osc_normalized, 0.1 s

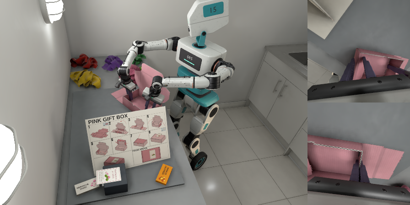R 529 -170 910, -21 -2 -98, 10 -100 0, 2. L 548 67 972, 0 -24 -97, 46 -86 21, 31. Base. Camera 1261 909 1932, -52 -58 -63, -78 63 6

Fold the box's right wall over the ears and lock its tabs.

[0.000, 0.000, 0.000, 0.000, 0.000, 0.000, 1.00, -0.003, 0.008, -0.011, -0.158, -0.074, -0.016, 0.53, 0.000, 0.000, 0.000]
